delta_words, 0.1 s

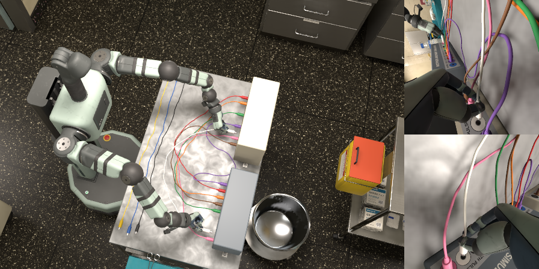R 42 1976 359, 60 63 -49, 22 46 86, 0, tips 13 31 104, 13 46 106, 5 37 59, -8 34 53. L 167 1979 843, 68 71 -17, 24 0 97, 0, tips 13 -31 104, 13 -47 105, 6 -37 58, -8 -34 52. Base. Camera 2026, 2 92 38, 100 -2 0

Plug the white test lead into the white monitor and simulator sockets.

R right 5 up 1 near 2t501505498i501494498m500500500r500500500 L right 3 up 2 away 1t500496500i500504499m500500500r500500500 B500500500
